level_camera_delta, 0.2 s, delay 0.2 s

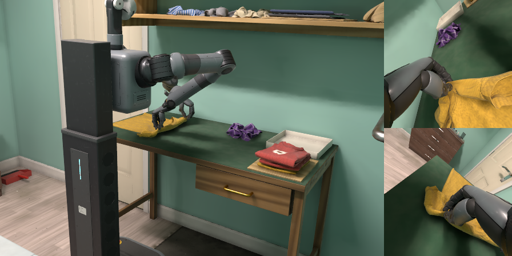R -157 589 1938, -1 100 1, -79 -1 61, 0, tips 17 44 121, 24 57 125, 6 56 125, -13 50 121. L -16 589 2157, 2 100 2, -99 1 17, 0, tips 17 -44 121, 24 -58 124, 6 -57 124, -13 -52 121. Base. Camera 637, 1 29 96, 100 -3 0

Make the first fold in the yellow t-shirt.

R539503476500500500500t504523488i499483493m500490495r500500500 L539503475498499501500t504478489i499517493m500508496r500500500 B500500500
